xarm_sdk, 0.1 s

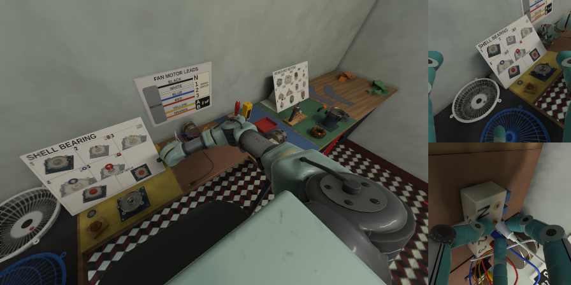R 649 -155 53, 70 -27 -66, 56 -36 75, 23, tips 0 -17 144, 18 9 147, -17 11 147. L 283 510 375, 80 -54 -25, -50 -84 21, 142, tips 0 82 147, 71 -41 147, -71 -41 147. Base. Head -33 48. Camera 90 -41 676, 57 -37 -74, -54 -84 0
right.set_servo_cartesian([648.7, -155.0, 52.6, 131.5, -5.5, 63.9])
right.set_gripper_position(135)
right.move_thumb(0.0, -17.0, 144.0)
right.move_index(18.3, 9.3, 147.2)
right.move_middle(-17.1, 10.9, 146.7)
left.set_servo_cartesian([282.6, 510.4, 375.1, 140.8, -71.0, 6.7])
left.set_gripper_position(850)
left.move_thumb(0.0, 82.0, 146.6)
left.move_index(71.1, -41.1, 146.5)
left.move_middle(-71.1, -41.1, 146.5)
base.move(0.0, 0.0, 0.0)
head.move(-32.8, 47.5)

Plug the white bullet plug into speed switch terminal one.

right.set_servo_cartesian([650.8, -155.5, 64.8, 137.7, -8.0, 60.6])
right.set_gripper_position(172)
right.move_thumb(0.0, -25.3, 148.4)
right.move_index(17.7, 10.3, 147.3)
right.move_middle(-17.7, 10.4, 147.0)
left.set_servo_cartesian([282.9, 510.4, 375.1, 140.9, -71.0, 6.6])
base.move(0.0, 0.1, 0.0)
head.move(-32.7, 47.5)
